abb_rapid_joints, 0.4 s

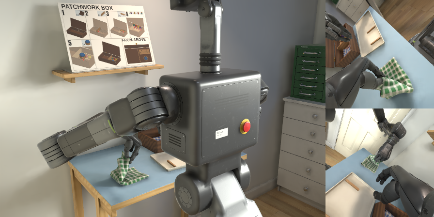R joints 41 45 -38 102 98 -76 -53, 415 -142 131, 0 22 -98, 0 98 22, 27, tips 15 26 124, 24 68 126, 6 68 125, -10 40 66, -21 39 59. L joints 57 38 -68 113 -112 78 158, 379 89 77, 8 27 -96, -4 96 27, 0, tips 15 -40 125, 24 -49 125, 9 -51 126, -10 -43 56, -22 -41 51. Torso joints 321. Base. Camera -631 630 604, 79 -56 -26, -59 -81 -2
T_ROB_R: MoveAbsJ [40.9,44.8,-37.8,101.6,97.9,-75.5,-53.2], vmax, fine, tool0;
T_ROB_R: g_MoveTo 26.8;
T_ROB_R: Set_thumb [14.5,25.9,124.3];
T_ROB_R: Set_index [24.2,67.9,125.5];
T_ROB_R: Set_middle [6.3,67.5,124.9];
T_ROB_R: Set_ring [-9.8,40.1,66.0];
T_ROB_R: Set_little [-21.0,38.9,59.4];
T_ROB_L: MoveAbsJ [56.8,37.6,-68.4,112.8,-112.0,77.5,158.2], vmax, fine, tool0;
T_ROB_L: g_MoveTo 0.0;
T_ROB_L: Set_thumb [14.8,-39.7,125.1];
T_ROB_L: Set_index [23.6,-49.4,125.4];
T_ROB_L: Set_middle [8.6,-51.3,126.4];
T_ROB_L: Set_ring [-10.0,-43.3,55.7];
T_ROB_L: Set_little [-21.8,-41.4,50.8];
Set_torso [321.2];
Set_base [0.0,0.0,0.0];

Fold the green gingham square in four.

T_ROB_R: Set_thumb [14.3,26.0,124.3];
T_ROB_R: Set_index [23.6,68.1,125.3];
T_ROB_R: Set_middle [6.4,67.6,124.9];
T_ROB_R: Set_ring [-9.9,40.1,65.6];
T_ROB_R: Set_little [-20.7,38.9,59.4];
T_ROB_L: MoveAbsJ [57.7,33.4,-71.3,110.9,-115.8,80.6,161.0], vmax, fine, tool0;
T_ROB_L: Set_thumb [16.7,-60.7,117.0];
T_ROB_L: Set_index [20.6,-39.4,121.8];
T_ROB_L: Set_middle [5.7,-40.2,120.3];
T_ROB_L: Set_ring [-10.1,-43.6,55.5];
T_ROB_L: Set_little [-21.4,-41.4,50.8];
Set_base [0.0,0.1,0.0];
